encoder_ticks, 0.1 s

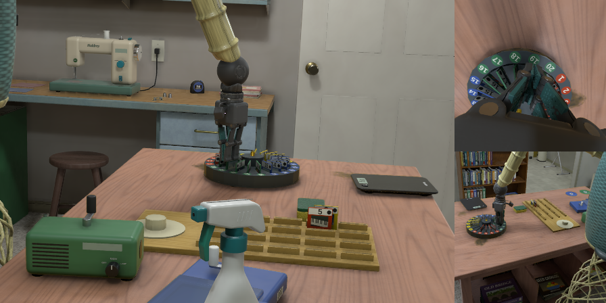R joints 116 -20 3 89 14 -26 164, 765 0 841, 0 0 -100, -38 92 0, 2. Torso joints 761. Base. Camera -16 -1784 1271, 39 90 -21, 92 -39 4
3366,1816,2080,3059,2212,1753,3917,2,761,0,0,2048

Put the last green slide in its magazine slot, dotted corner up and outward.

3361,1814,2078,3057,2213,1756,3917,0,761,0,0,2048
